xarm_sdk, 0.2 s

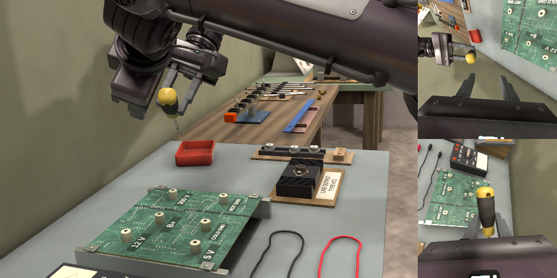R 530 -165 211, 49 50 -72, 87 -29 39, 32. L 561 -3 265, 12 -81 -57, 43 56 -71, 52. Base. Camera 498 663 397, -4 -95 -30, -100 6 -8
right.set_servo_cartesian([530.3, -164.7, 211.1, 151.4, -35.2, 89.0])
right.set_gripper_position(247)
left.set_servo_cartesian([560.5, -3.4, 265.3, -129.1, 24.2, 169.8])
left.set_gripper_position(398)
base.move(0.0, 0.0, 0.0)

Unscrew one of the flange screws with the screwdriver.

right.set_servo_cartesian([525.2, -155.3, 211.3, 148.8, -36.8, 91.9])
right.set_gripper_position(8)
left.set_servo_cartesian([560.9, -3.4, 265.0, -129.1, 24.2, 169.8])
base.move(-0.1, -0.1, 0.0)
